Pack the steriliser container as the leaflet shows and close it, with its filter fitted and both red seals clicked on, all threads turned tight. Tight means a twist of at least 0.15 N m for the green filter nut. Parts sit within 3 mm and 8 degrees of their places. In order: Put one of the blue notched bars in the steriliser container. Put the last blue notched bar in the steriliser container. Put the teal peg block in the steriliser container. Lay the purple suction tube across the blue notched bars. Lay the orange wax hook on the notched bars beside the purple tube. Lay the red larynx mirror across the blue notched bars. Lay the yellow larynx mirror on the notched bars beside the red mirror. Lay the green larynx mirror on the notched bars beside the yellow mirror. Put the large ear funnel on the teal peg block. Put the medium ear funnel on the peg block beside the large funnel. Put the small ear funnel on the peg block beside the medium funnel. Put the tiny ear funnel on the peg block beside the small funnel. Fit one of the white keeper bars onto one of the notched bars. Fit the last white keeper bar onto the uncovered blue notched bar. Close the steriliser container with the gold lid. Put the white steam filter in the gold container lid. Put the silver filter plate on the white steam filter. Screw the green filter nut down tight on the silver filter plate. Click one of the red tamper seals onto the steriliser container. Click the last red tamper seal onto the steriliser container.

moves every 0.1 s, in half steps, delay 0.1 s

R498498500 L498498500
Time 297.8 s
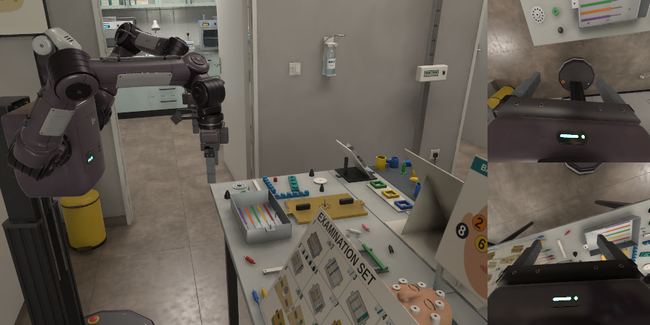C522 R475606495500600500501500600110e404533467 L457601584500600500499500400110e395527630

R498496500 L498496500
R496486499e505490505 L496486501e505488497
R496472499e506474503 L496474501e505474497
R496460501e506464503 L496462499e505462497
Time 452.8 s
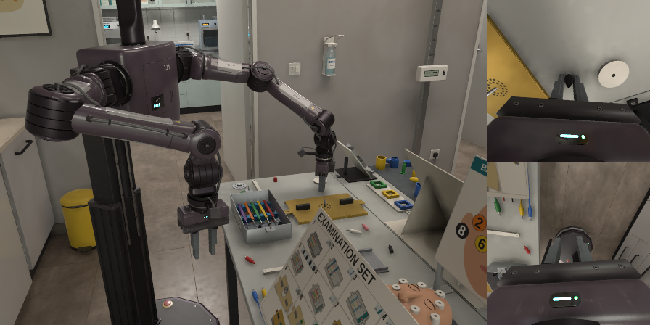C522 R470640450496600499410496457030e407544432 L574675603499600500532500595017e513564622

L496436501
L493412497
L484408489500500500500
L465430466500494500500
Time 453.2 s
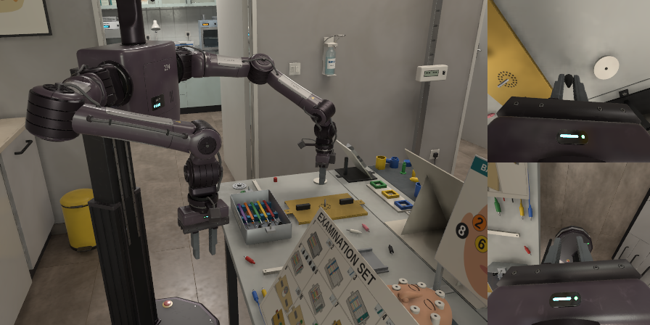C522 R470640450495600499410496457030e407544432 L573661603500600500532500595017e513552631

L444460443500488502500
L429482426500486502500
L423494417500484500500
L420500413500484500500e506502480
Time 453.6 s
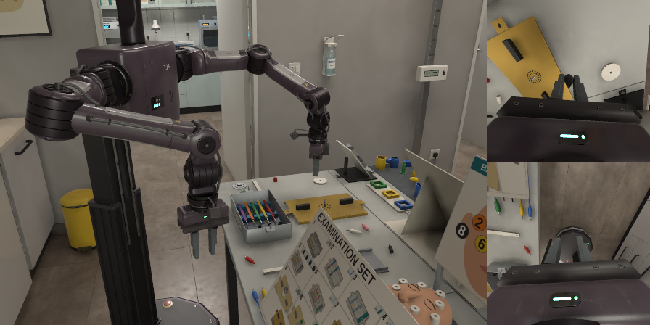C522 R470640450496600499410496457030e407544432 L561653589500600501524499597017e512550634

L420498413498484500500e511502471
Re506504501 L421498415498484500500e512506467
L419500416500484502500
L421500415500484502500
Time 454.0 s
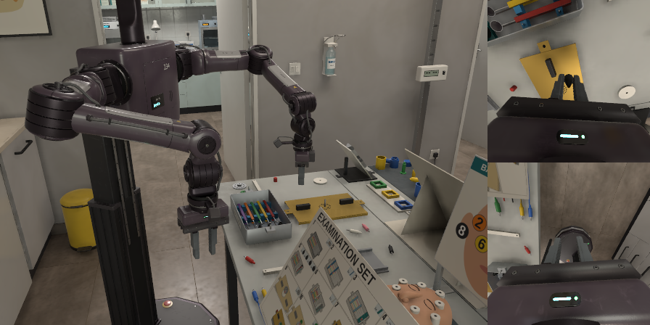C522 R470640450495600499410496457030e407545432 L544653570500600500511500599017e513551628

L422496413500482500500
L419500416500482500500
L421500415498484500500
L421498417500484500500
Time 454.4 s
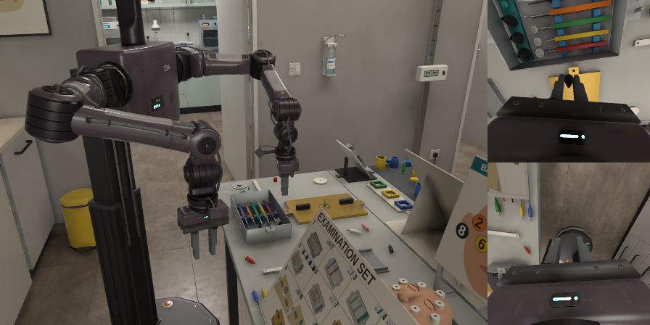C522 R470640450496600499410496457030e407545432 L526653551500600500498500600017e515554615

L421498415500484500500e499510419
L421500415500484502500
L425498419498484500500
L437498435498486500500
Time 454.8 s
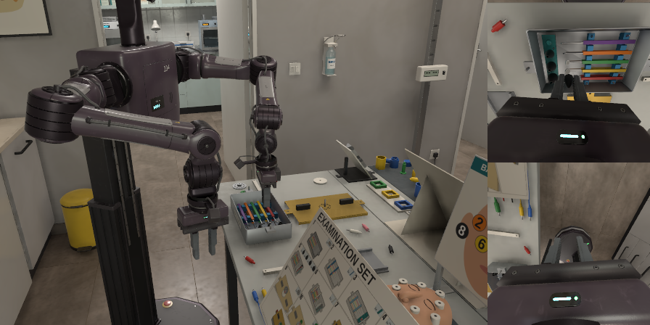C522 R470640450496600499410496457030e407545432 L509653531499600500486499599017e514557598

L453502454500490500500e487500441
L473504475e490492459
L490504490e494494481
L496504499e498494488
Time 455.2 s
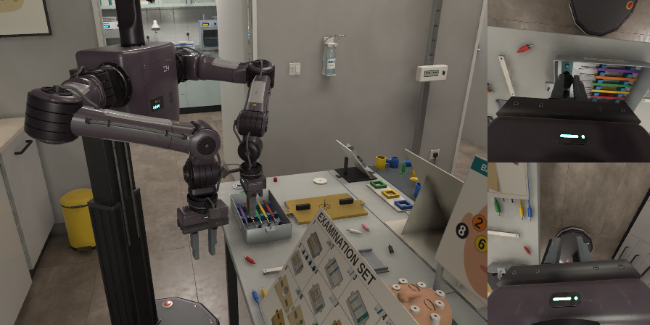C522 R470640450496600499410496457030e407545432 L501654522499600500480499598017e512557589

Le498496492
hold
hold
hold
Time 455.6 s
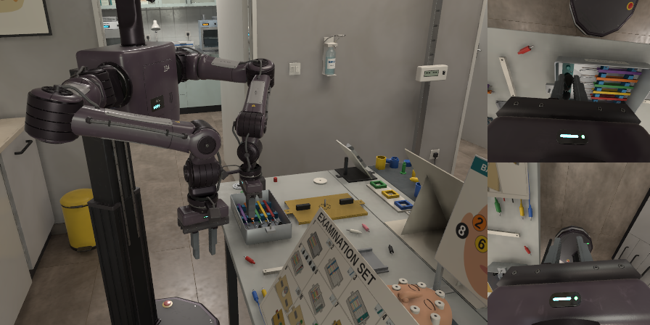C522 R470640450496600499410496457030e407545432 L501654522499600500480500598017e512556589

hold
L501498504
L501498506
hold
hold
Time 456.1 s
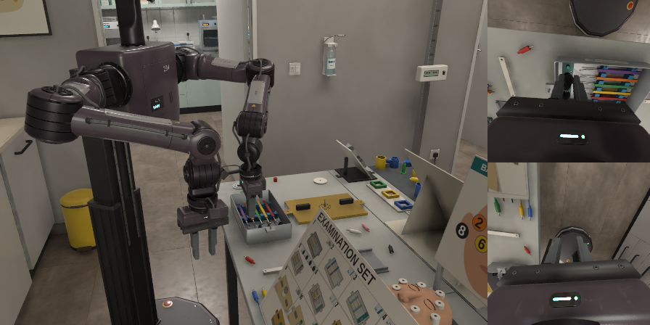C522 R470640450496600499410496457030e407545432 L501654522499600500480500598017e512556589

hold
L500512500500498500500
L502524498500496500500
L500532500
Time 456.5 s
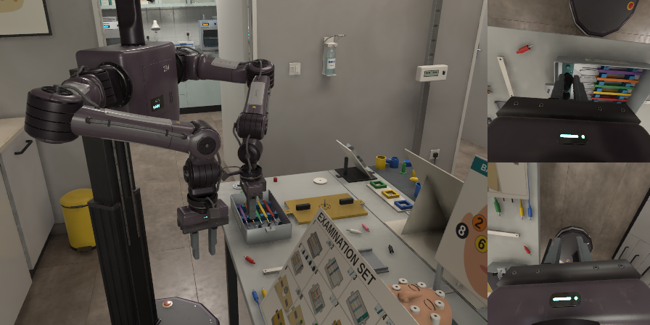C522 R470640450496600499410496457030e407545432 L501657522499600500479499598017e511558588

L498534502
L498534502
L498532502
L498528502
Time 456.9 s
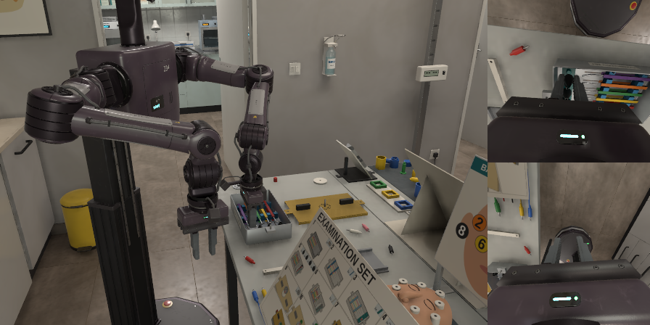C522 R470640450496600499410496457030e407545432 L501665521499600500478499598017e510562587

L498520502
L498512502
L498506502
hold
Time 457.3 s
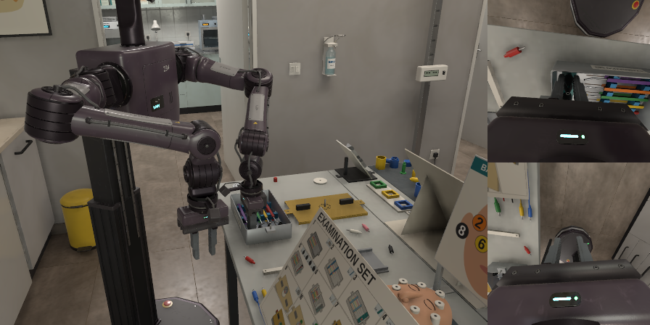C522 R470640450496600499410496457030e407545432 L501668521499600500478500598017e510564586

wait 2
L499500504
L499500504498502502500
L499504504
L498508502
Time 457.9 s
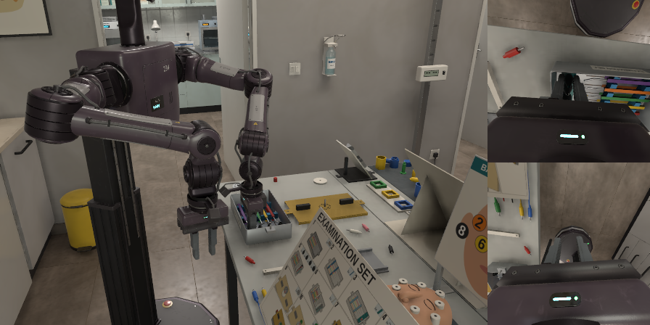C522 R470640450496600499410496457030e407545432 L501669522498600500479500598017e510565587

L498510502
L498510502
L498510502
L498508502
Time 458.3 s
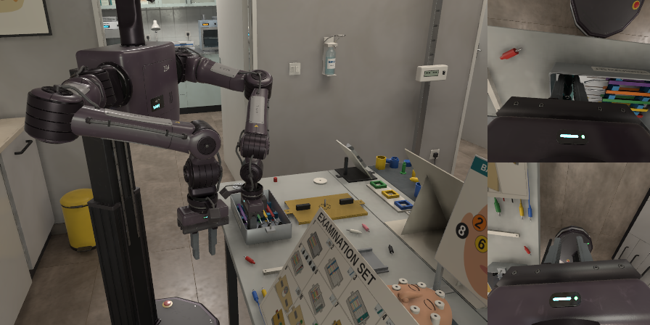C522 R470640450496600499410496457030e407545432 L501671522498600500479500598017e509566586

L498504502
L498498502
hold
hold
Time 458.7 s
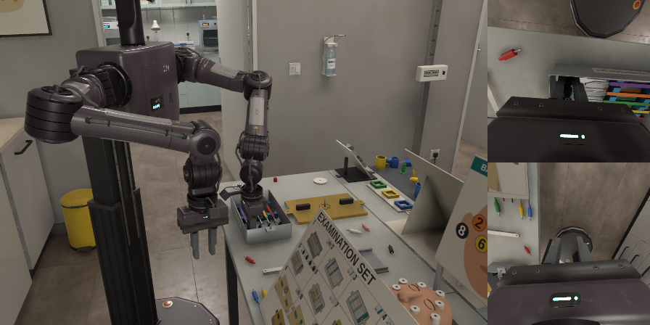C522 R470640450496600499410496457030e407545432 L501672521498600500479500598017e509566586

hold
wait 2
L499498504500500500510
L499498504500500500505
hold
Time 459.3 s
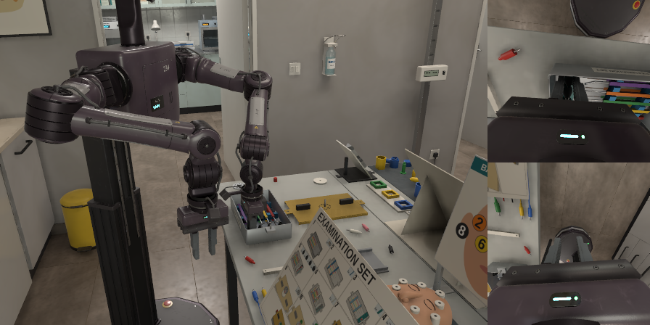C522 R470640450496600499410496457030e407545432 L501672522498600500479500598022e509566586

L500500502
hold
hold
L498494502
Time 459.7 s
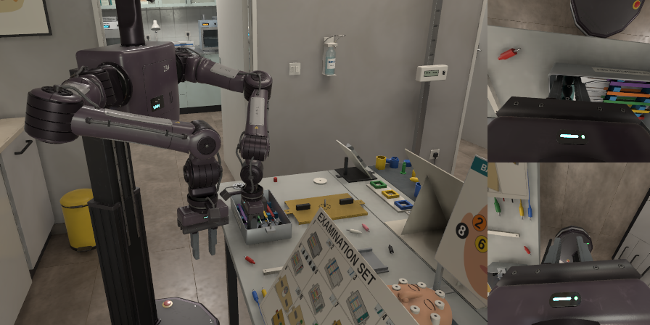C522 R470640450496600499410496457030e407545432 L501672522498600500479500598022e509566586

L498480502
L498460502
L498428502
L500406510500496500500
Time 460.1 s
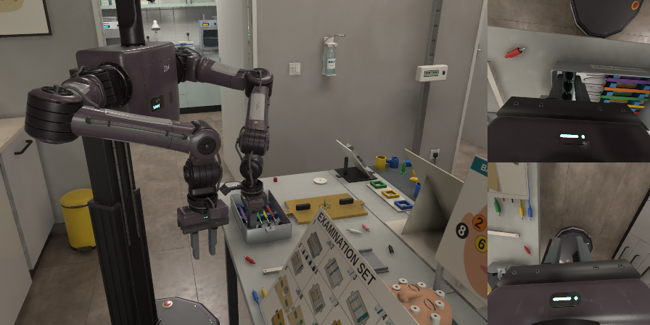C522 R470640450496600499410496457030e407545432 L501663522498600500479500598022e511562588

L508414529500476500500
L516438552502454500500e516460552
L527466576502430500500e515468568
L532486594502414500500e512486585
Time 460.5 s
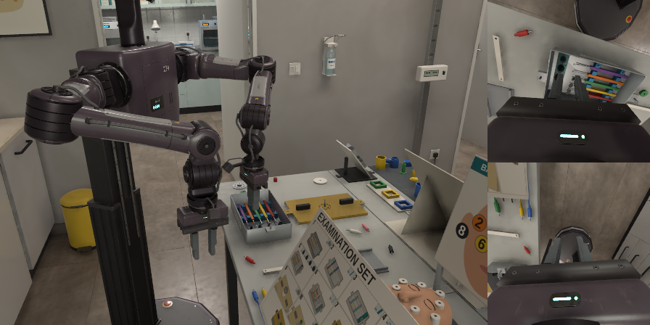C522 R470640450496600499410496457030e407545432 L505649532499600500449500586022e515553600

L533494600500406500500
L533496600500406500500e499492592
L535494599502406500500e493482589
L533496598502408500500e486492588
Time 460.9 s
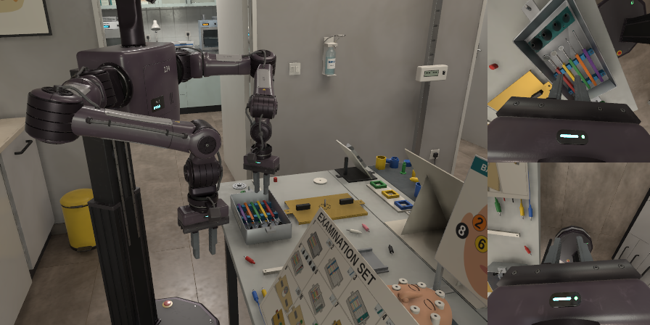C522 R470640450496600499410496457030e407545432 L513648553500600499405500531022e515551622

L526498581502424500500
L520496561502444500500
L511498539502464500500
L506498523500480500500
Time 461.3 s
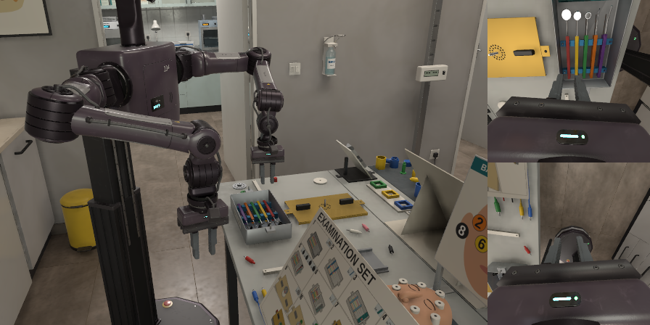C522 R470640450496600499410496457030e407545432 L517647567500600500401500486022e511552635

L502498510500492500500
hold
hold
L498500502
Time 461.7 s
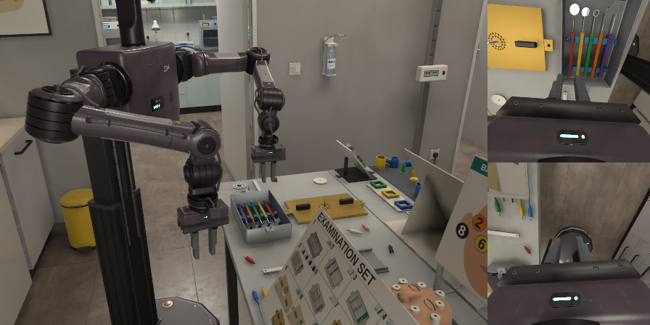C522 R470640450496600499410496457030e407545432 L518647568500600500402500482022e511552636

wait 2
B498504500
B492515501
B485528503
B479539504
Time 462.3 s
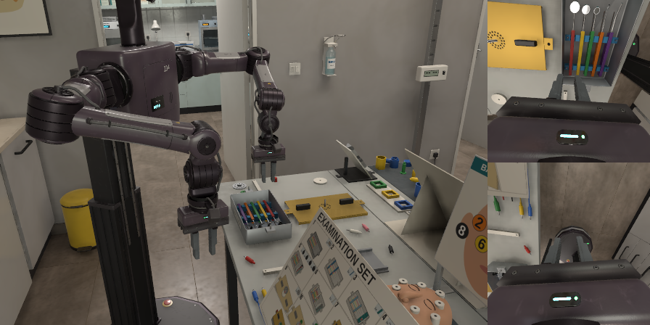C522 R470641453495600500410496456030e407545438 L517647571500600501402500482022e510552644

B477542504
B480538504
B486527503
B493512501
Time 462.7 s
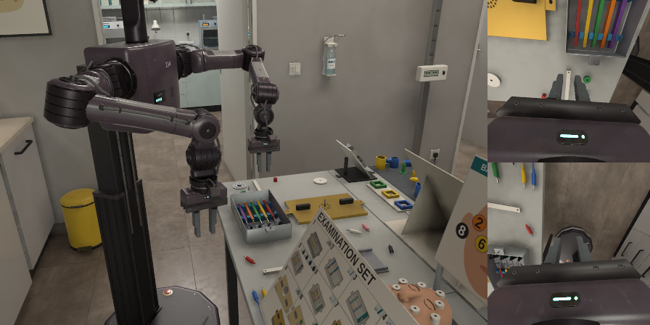C522 R469639477496600498411495455030e406545457 L515647596500600499402500481022e507552663

hold
hold
hold
hold
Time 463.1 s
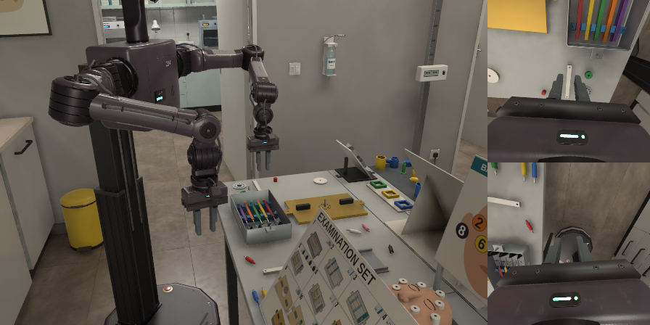C522 R469641475495600500411496455030e406545457 L515647593500600501402500481022e507552663

hold
hold
hold
hold
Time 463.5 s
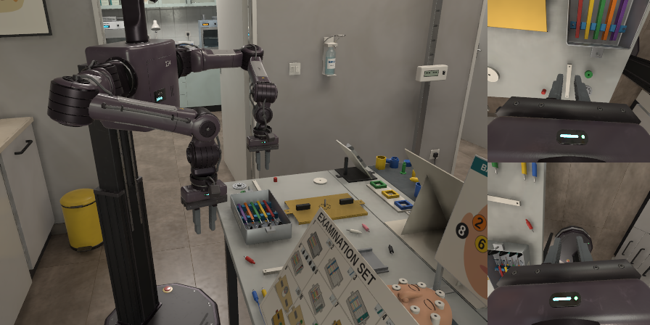C522 R469640478496600499411496455030e406545457 L515647596500600500402500481022e507552664

hold
L492508524500500500514
L485520553
L479534575
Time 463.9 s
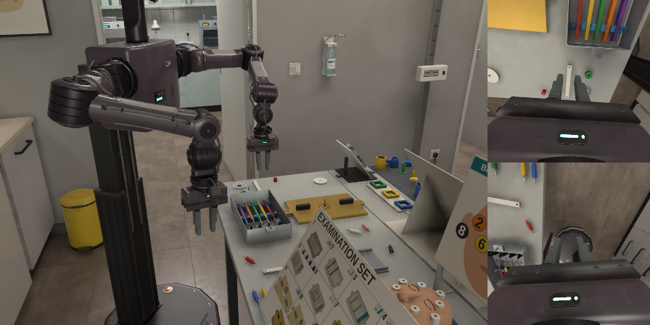C522 R469640476495600499411496455030e406545457 L514649598500600500402500481022e505553668

L479542577
L486544557
L492540534
L496530513
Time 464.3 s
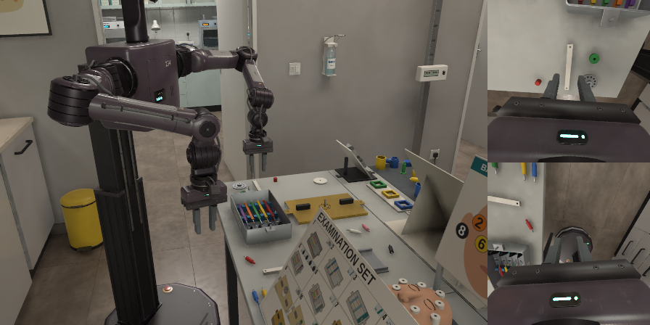C522 R469640477496600499411496455030e406545457 L510658612500600500402500481036e499556677

L498518502
L498508500
hold
hold
